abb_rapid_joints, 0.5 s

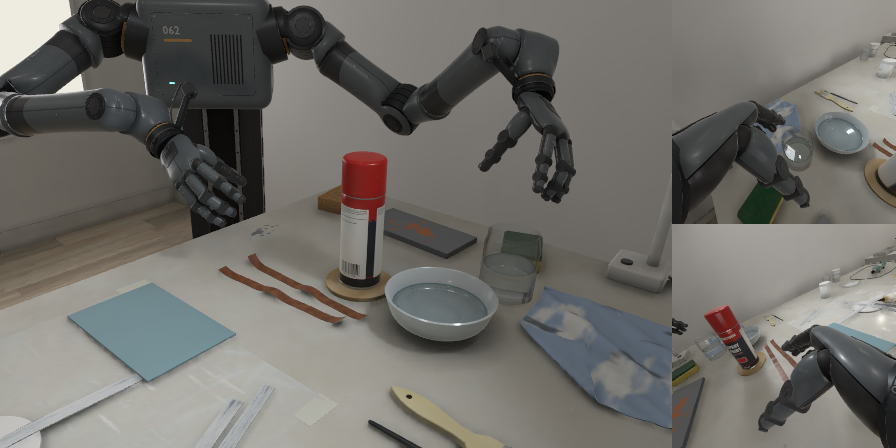R joints 44 44 -49 107 -137 39 -93, 539 96 115, 1 80 -59, 100 -1 1, 96, tips 17 -13 122, 29 102 125, 6 107 124, -18 107 121. L joints 23 50 19 84 57 -79 25, 622 526 168, 19 -46 -87, -91 -41 2, 96, tips 17 13 122, 29 -106 123, 6 -107 125, -18 -107 121. Torso joints 549. Camera 1366 190 413, -91 8 -40, 8 100 2
T_ROB_R: MoveAbsJ [44.3,43.9,-48.6,106.7,-136.7,38.6,-92.8], vmax, fine, tool0;
T_ROB_R: g_MoveTo 96.0;
T_ROB_R: Set_thumb [16.6,-12.8,121.8];
T_ROB_R: Set_index [28.6,102.0,124.8];
T_ROB_R: Set_middle [5.6,107.0,124.4];
T_ROB_R: Set_ring [-18.0,107.3,121.3];
T_ROB_L: MoveAbsJ [23.1,50.0,19.0,84.0,57.0,-79.0,25.5], vmax, fine, tool0;
T_ROB_L: g_MoveTo 96.0;
T_ROB_L: Set_thumb [16.9,12.7,121.9];
T_ROB_L: Set_index [29.1,-106.0,123.5];
T_ROB_L: Set_middle [5.6,-107.0,124.6];
T_ROB_L: Set_ring [-18.0,-107.0,121.0];
Set_torso [548.5];

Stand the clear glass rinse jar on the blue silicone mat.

T_ROB_R: MoveAbsJ [40.9,49.1,-47.5,112.8,-136.0,38.1,-92.0], vmax, fine, tool0;
T_ROB_R: Set_thumb [16.7,-13.4,121.3];
T_ROB_R: Set_index [28.6,106.2,123.1];
T_ROB_R: Set_middle [5.6,107.6,124.0];
T_ROB_R: Set_ring [-18.2,106.5,121.4];
T_ROB_L: MoveAbsJ [30.0,46.9,15.8,69.3,55.0,-69.0,23.8], vmax, fine, tool0;
